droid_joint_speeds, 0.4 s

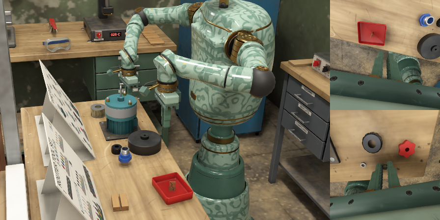R joints 81 51 -106 116 95 -84 84, 379 -224 49, 0 0 -100, 16 -99 0, 12. L joints 102 76 -93 114 131 -115 78, 393 385 241, 0 0 -100, 3 -100 0, 10. Torso joints 399. Base. Camera 822 1706 979, -27 -85 -45, -96 29 4

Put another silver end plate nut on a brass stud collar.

[0.28, -0.08, 0.18, 0.17, 0.46, -0.37, -1.65, 1.00, 0.00, 0.00, 0.00, 0.00, 0.00, 0.00, 0.00, 0.91, 0.000, 0.000, 0.000, 0.000]
